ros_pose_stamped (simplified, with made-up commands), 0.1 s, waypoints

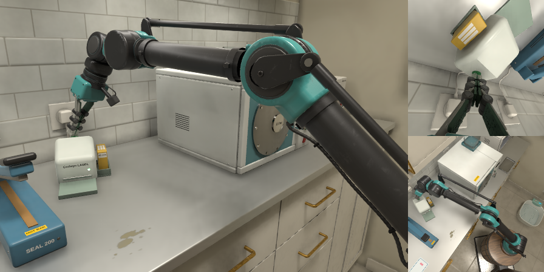R 718 741 1022, 3 45 -89, -86 46 21, 0. Camera -101 358 1274, 95 0 -31, 1 -100 2
pose: {position: {x: 0.7183, y: 0.7412, z: 1.0223}, orientation: {x: -0.482, y: 0.845, z: 0.194, w: 0.127}}
gripper: {position: 0.0000}

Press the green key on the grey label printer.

pose: {position: {x: 0.7161, y: 0.7405, z: 1.0146}, orientation: {x: -0.484, y: 0.845, z: 0.192, w: 0.124}}
